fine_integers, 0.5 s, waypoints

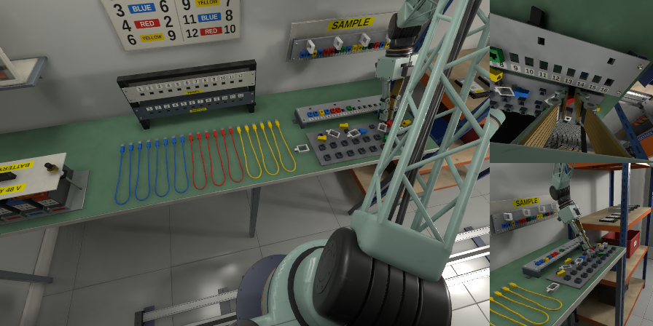R 602 -567 888, -44 -5 -90, 13 -99 0, 15. Base. Camera 48 195 1579, 53 -12 -84, -22 -98 0
60172,-56700,88841,30284,1969,-6998,1543,0,0,0

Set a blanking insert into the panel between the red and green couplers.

60228,-56716,90431,30225,2438,-6928,0,-1,-10,0
